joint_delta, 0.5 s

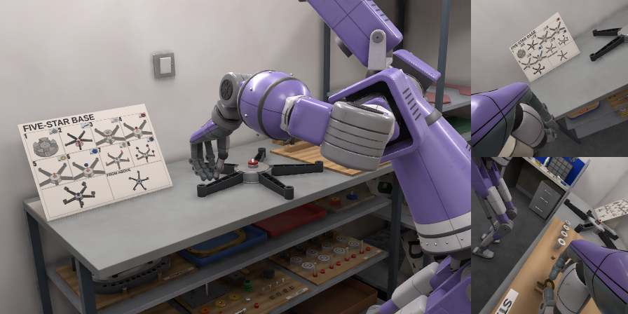R joints -27 107 -47 42 -147 -92 -158, 191 -655 28, 1 0 -100, 40 92 0, 6, tips 18 31 107, 18 61 108, 6 44 66, -10 41 58. L joints 92 107 -48 133 95 -61 19, 380 338 222, 0 0 -100, -97 24 0, 0, tips 14 -41 123, 22 -50 125, 4 -50 125, -13 -51 122. Torso joints 388. Base. Camera -179 1252 582, 46 -84 -29, -88 -47 -4

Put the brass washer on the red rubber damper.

R637694347773589581493494t500502498i500495498m500501499r500501499 Lt501498499i500503499m500501499r500500500 B500500500
